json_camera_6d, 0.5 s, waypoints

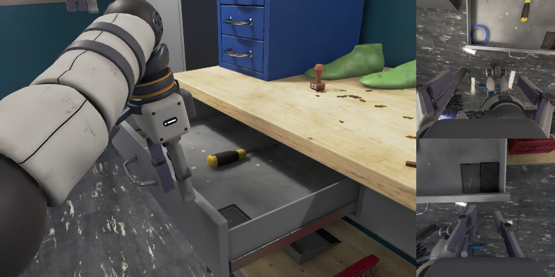R -42 68 502, 20 85 48, 47 35 -81, 35. L -286 -294 780, 5 91 41, 56 32 -76, 120. Camera 1152, -5 -91 -41
{"right": {"position": [-0.042, 0.068, 0.502], "rotation": [0.858, -0.389, 0.335, 0.474, 0.346, -0.810], "gripper": 0.035}, "left": {"position": [-0.286, -0.294, 0.780], "rotation": [0.826, -0.269, 0.496, 0.562, 0.316, -0.764], "gripper": 0.120}}

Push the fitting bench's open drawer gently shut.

{"right": {"position": [-0.046, 0.134, 0.509], "rotation": [0.855, -0.413, 0.314, 0.466, 0.346, -0.814], "gripper": 0.035}, "left": {"position": [-0.286, -0.294, 0.780], "rotation": [0.826, -0.270, 0.495, 0.562, 0.317, -0.764], "gripper": 0.120}}
